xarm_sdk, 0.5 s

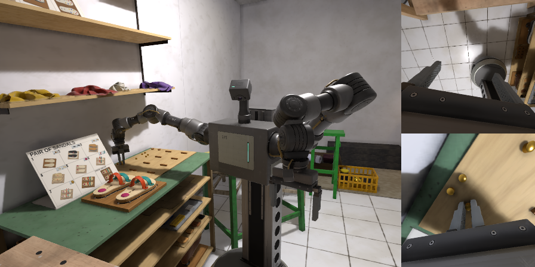R 315 -825 25, 0 0 -100, -94 34 0, 13. L 456 439 191, 0 0 -100, 0 -100 0, 110. Base. Camera 1094 709 568, -70 -68 -22, -69 72 -5
right.set_servo_cartesian([314.6, -824.8, 25.4, -179.9, 0.1, -109.9])
right.set_gripper_position(98)
left.set_servo_cartesian([456.3, 438.6, 191.0, -179.9, 0.0, 0.0])
left.set_gripper_position(850)
base.move(0.0, 0.0, 0.0)

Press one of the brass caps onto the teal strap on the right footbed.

right.set_servo_cartesian([325.3, -716.6, 63.6, -180.1, 0.0, -100.4])
right.set_gripper_position(1)
left.set_servo_cartesian([456.0, 439.4, 190.9, -180.0, 0.0, 0.0])
